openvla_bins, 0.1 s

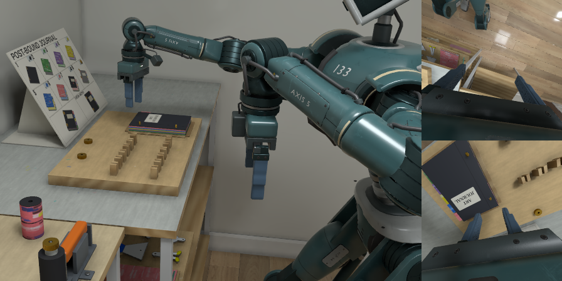R -227 -117 1513, -5 93 36, -33 32 -89, 46. L 76 61 895, -5 92 39, 2 39 -92, 110. Base. Camera 586, 5 -93 -37

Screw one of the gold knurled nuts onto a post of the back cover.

128 128 128 128 128 128 107 128 128 128 128 128 128 255 138 133 137
